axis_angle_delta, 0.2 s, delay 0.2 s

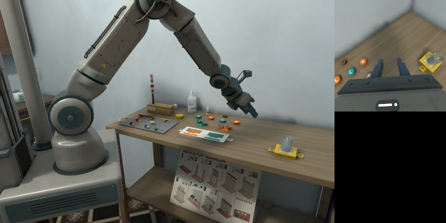R 710 87 106, 67 8 -74, 13 -99 0, 40. Base. Camera 176 -659 432, 23 91 -34, 97 -26 -5

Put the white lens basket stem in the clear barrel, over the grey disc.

position: -2.3 10.0 -0.6; rotation: 0.03 -0.01 1.00 15.3
base: 0.0 0.0 0.0
